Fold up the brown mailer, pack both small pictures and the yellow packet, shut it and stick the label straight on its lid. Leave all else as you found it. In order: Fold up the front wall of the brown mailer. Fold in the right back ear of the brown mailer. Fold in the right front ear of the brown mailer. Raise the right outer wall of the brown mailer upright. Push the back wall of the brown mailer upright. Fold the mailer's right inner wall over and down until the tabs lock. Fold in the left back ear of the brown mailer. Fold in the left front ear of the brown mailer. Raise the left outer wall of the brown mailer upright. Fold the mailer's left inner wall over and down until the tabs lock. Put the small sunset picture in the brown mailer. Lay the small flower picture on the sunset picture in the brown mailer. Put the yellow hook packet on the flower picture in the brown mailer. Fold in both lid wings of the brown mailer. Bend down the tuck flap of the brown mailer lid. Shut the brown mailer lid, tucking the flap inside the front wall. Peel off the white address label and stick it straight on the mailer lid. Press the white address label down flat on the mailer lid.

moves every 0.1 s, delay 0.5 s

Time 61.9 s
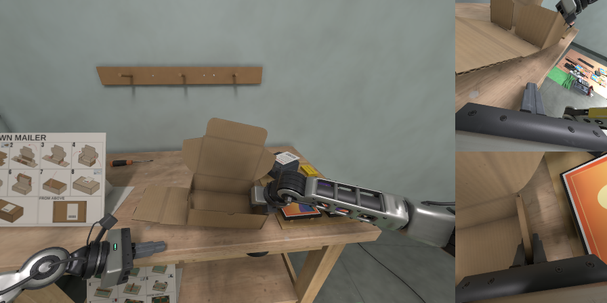C528 R525610352472582550596526511009e602562289 L457611318574548547554500416000e377568233

R487503502504495489500 L497479498496484504500
R488504502503495491500 L497479498495483504500
R489504501503495493500e487497508 L496480497495483503500
R488504501502495496500 L496481497496483503500
R489504502502495497500 L495482497496483503500
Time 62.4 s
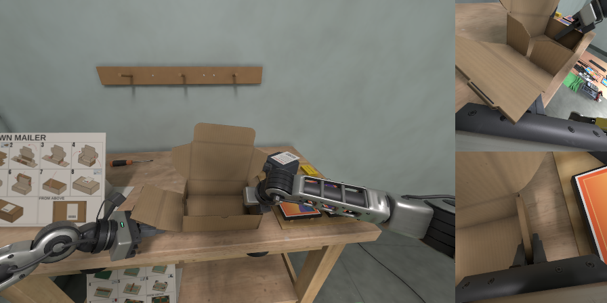C528 R520610352481584551598512516009e596561294 L455605326564556553564500423000e377566239

R488504502502495498500 L495484497496485502500
R492503502 L497490498497490501500
L499497499
hold
hold
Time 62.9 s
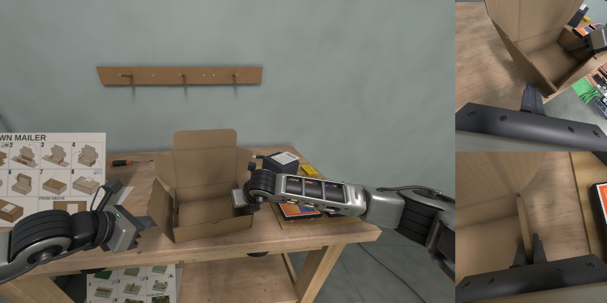C528 R513610353485585551597502525009e589560298 L453594324541565564584500446000e377566240

L506498506496494501510
L511495511492487502500
L513495513491485502500
L510497512491484502500
L507501510491484502500
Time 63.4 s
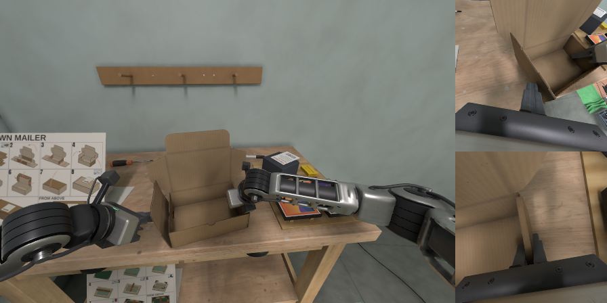C528 R510610353484585551596501529009e586560299 L452590323530568567591500459000e379568244

R499503501 L505503508491484502510
L504506507491484501500e520497527
L503507507491484500510e515491524
L502509507491484500500e512489520
L502510507491484499512e512489518
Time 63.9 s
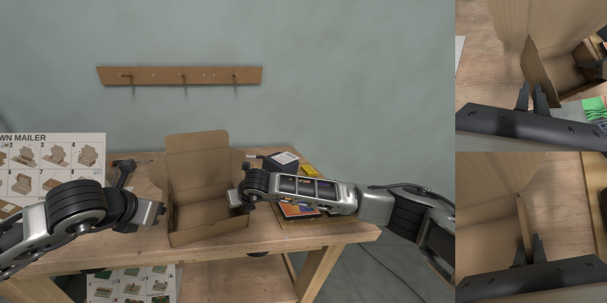C528 R510610353485585551596500528009e586560299 L456588328514577563598499478010e390575261

L505515508492483499500e513492516
L508520509493484499508e515495515
L507526510496489499500e508494510
L502530511498494499505e502498503
L495530510502498500500e497504495
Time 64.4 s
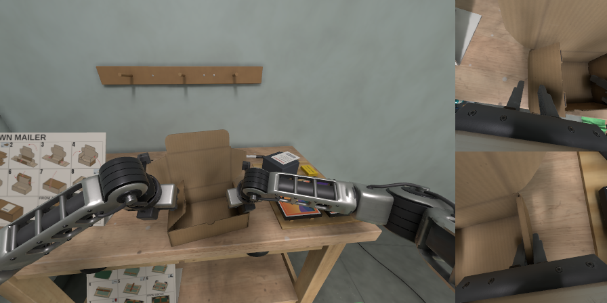C528 R511610353486585550596500527009e586560300 L458590331496586550600500507030e400572275

L491527509506499502487
L487519508509500503500
L485511506511500504467
L489504503508500503500
L491504501503499502490
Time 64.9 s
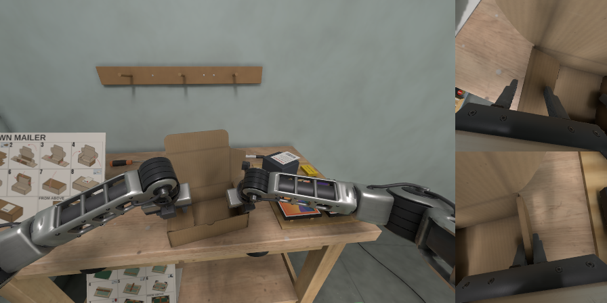C528 R510610353485585551596500528009e586560300 L461600335488591539596500530054e405569281

L495504501500499502493
L497503501499499502487
hold
hold
hold
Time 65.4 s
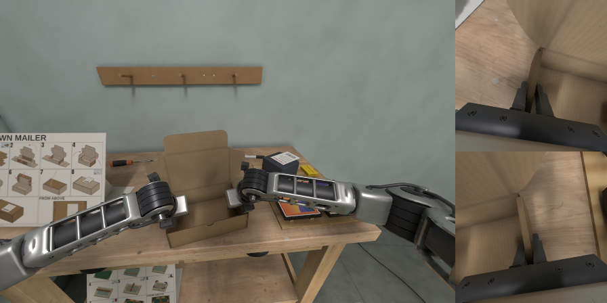C528 R510610353485585550596500528009e585560300 L456608339486584552596498529013e401572276

L498508500499498501508
L498514500
L498520500499499501508
L498523500499499501508
L497522500
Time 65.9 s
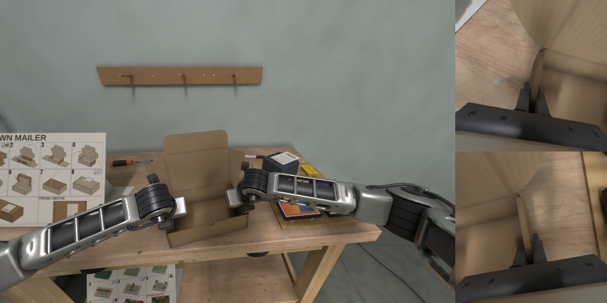C528 R510610353485585550596500528009e586560300 L456608339485584553596499529009e401572276

L497520501
hold
hold
hold
L496517502504499502510
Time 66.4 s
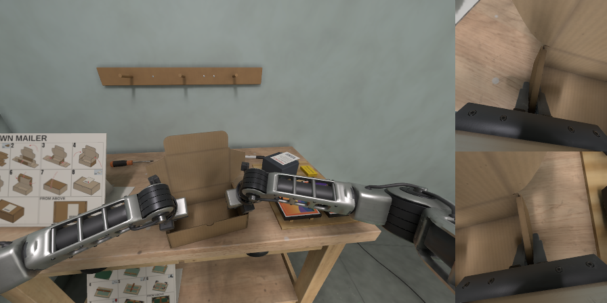C528 R510611353485585550596500528009e585561300 L456611339485585550596499529010e401573276

L496510502504499502505
L497504501503499502500
L498503500500499501500
L500504496494499499500
L501504494490500497500
L502502493490500496500
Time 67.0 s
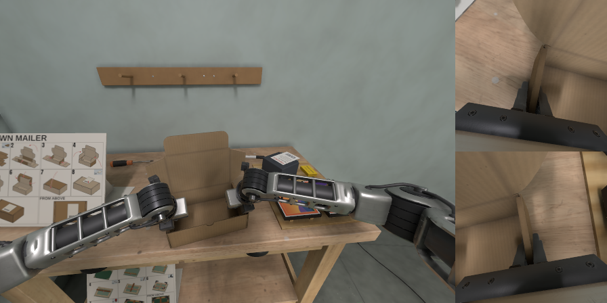C528 R510610353485585550596500528009e585560300 L456611339486586549596499529020e401573276

L502500496494500498500
hold
hold
L500500500500500500497
hold
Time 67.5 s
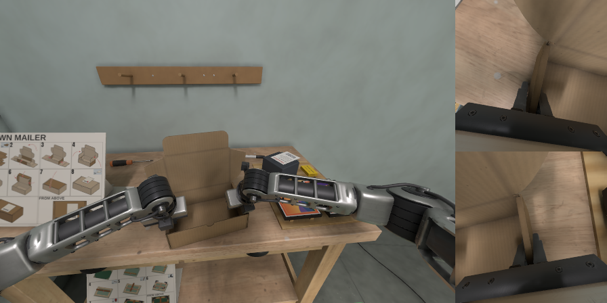C528 R510610352484585550596500529009e586560300 L456612336488592538595500530015e402572277

L500501500500500500497
hold
hold
hold
R501506502502500500508
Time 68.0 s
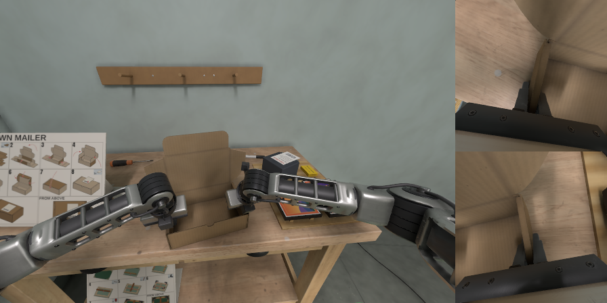C528 R510610353484585551596501529009e586560300 L456612335489593534595500530012e403572277

R501509501502499500500
R501514501
R501519501
R501519501502500500508
L500500502500500500500
L500500502
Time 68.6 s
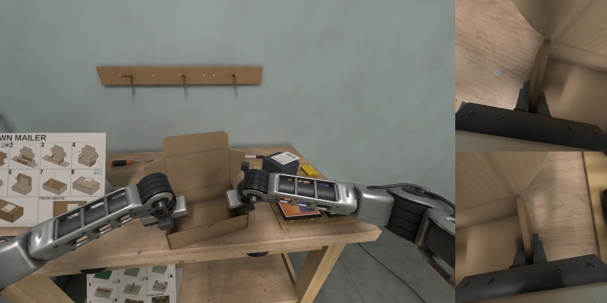C528 R510610353484585551596500530009e586560300 L457612335489593534595500530010e403572277

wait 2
R502511501
R502505501504500501510
R503504501504500501506
R504505502
R504511503
R503516503
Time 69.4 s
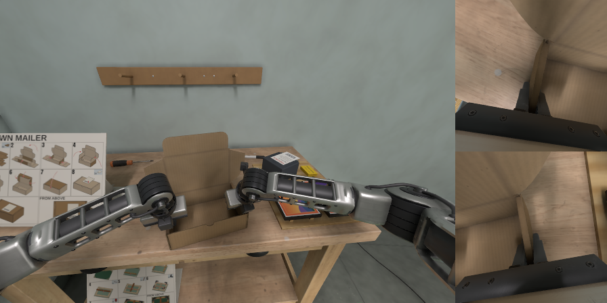C528 R509611353484586549595500530010e585561300 L456612335489593534595500530010e403572277

R504517502
hold
hold
R503516503
hold
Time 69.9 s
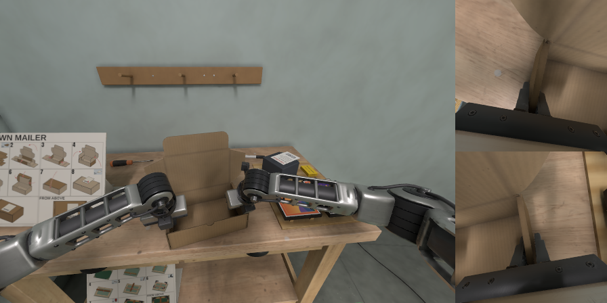C528 R510610353483585550595501530016e586561300 L457612335489593535595500530010e403572277

hold
Re503513494
Re501525490
Re499535486
Re497539483
Re495539481
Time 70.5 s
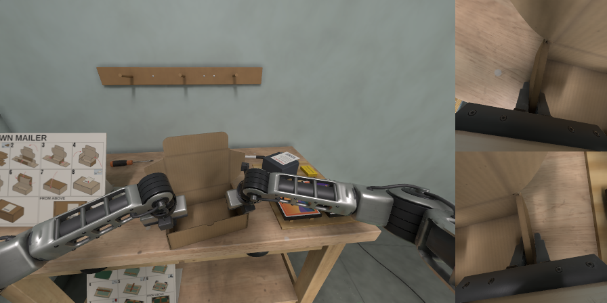C528 R510611353484586549595501530016e586561300 L457612335489593535595500530010e403572278

Re493538480
Re491537479
Re489536478
Re487535477
Re485533476
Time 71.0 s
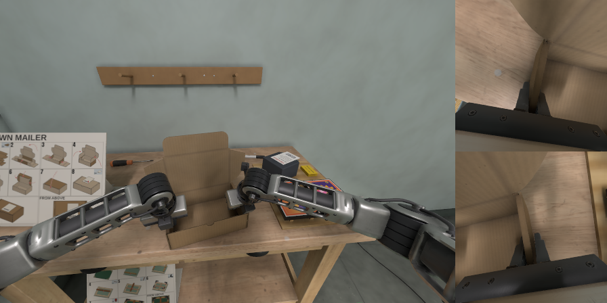C528 R510611352483586548595501531016e584570297 L457612335489593535595500530010e403572277

Re485530477
hold
Re500512487
hold
hold
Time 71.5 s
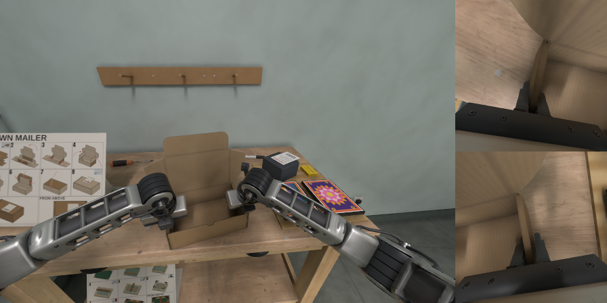C528 R510611352483586548595501531016e577586289 L457612335489593535595500530010e403572277

hold
R503509503504500500513e509501497 L500501501500500500495
R504501502e514494502 L500501501500500500495
R506487495e520488505 L500501501500500500495
R507473487504500501512e521485506
